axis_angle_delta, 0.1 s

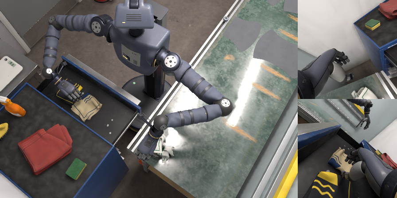R 411 -224 98, 1 34 -94, 2 94 34, 34, tips 15 23 124, 21 71 126, 4 72 125, -13 72 122, -28 74 110. L 491 324 253, 10 -9 -99, -99 -3 -10, 41, tips 15 -19 125, 21 -74 126, 4 -75 126, -13 -76 122, -27 -78 109. Base. Camera 686 519 1581, -31 -22 -92, -56 83 -2

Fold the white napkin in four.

right position: -0.2 -0.4 2.8; rotation: -0.99 0.08 -0.11 4.7; gripper: 4.2; thumb: 0.0 -0.5 0.0; index: 0.0 0.4 0.0; middle: 0.0 0.3 0.0; ring: 0.0 0.3 0.0; little: 0.0 0.5 0.0
left position: 0.0 0.0 0.0; gripper: 4.0; thumb: 0.0 0.0 0.0; index: 0.0 0.0 0.0; middle: 0.0 0.0 0.0; ring: 0.0 0.0 0.0; little: 0.0 0.0 0.0
base: 0.0 0.0 0.0
